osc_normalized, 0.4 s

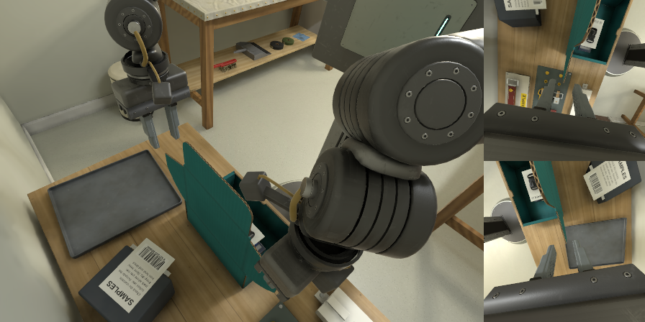R 614 -187 1087, 1 14 -99, 99 -12 0, 32. L 651 126 1086, -2 -14 -99, -99 12 0, 32. Base. Camera 815 157 1468, -52 -40 -75, -68 73 8

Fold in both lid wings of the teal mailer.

[0.012, 0.061, -0.095, 0.000, 0.000, 0.014, 0.47, -0.009, -0.052, -0.097, 0.000, 0.000, 0.000, 0.55, 0.000, 0.000, 0.000]
